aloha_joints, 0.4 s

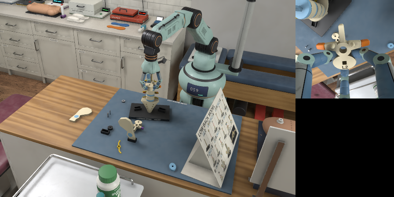R joints 16 39 55 1 82 -48, 602 -170 294, 1 0 -100, 86 52 1, 33, tips 0 -24 146, 21 12 146, -21 12 146. Torso joints 321. Base. Camera 1747 229 1054, -77 -28 -57, -36 93 3
[0.283, 0.683, 0.964, 0.025, 1.423, -0.831, 0.23, 0.000, -0.024, 0.146, 0.021, 0.012, 0.146, -0.021, 0.012, 0.146, 0.321, 0.000, 0.000, 0.000]

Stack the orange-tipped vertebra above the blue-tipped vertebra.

[0.341, 0.470, 1.156, 0.027, 1.452, -1.491, 0.13, 0.000, -0.015, 0.142, 0.008, 0.007, 0.141, -0.008, 0.005, 0.140, 0.321, 0.000, 0.000, 0.000]
